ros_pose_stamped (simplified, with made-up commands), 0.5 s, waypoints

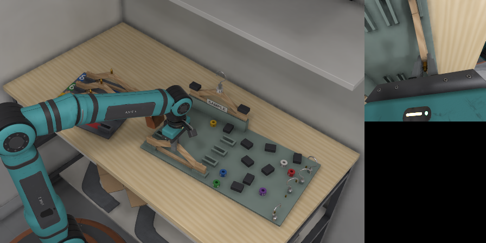R 465 -247 80, 0 0 -100, -99 13 0, 11. Camera -612 -798 1376, 65 32 -69, 46 -89 3
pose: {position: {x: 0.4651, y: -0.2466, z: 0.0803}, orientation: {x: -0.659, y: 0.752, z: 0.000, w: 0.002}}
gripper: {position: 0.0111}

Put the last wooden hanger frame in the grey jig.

pose: {position: {x: 0.4662, y: -0.1917, z: 0.1252}, orientation: {x: -0.666, y: 0.746, z: 0.011, w: -0.008}}
gripper: {position: 0.0001}
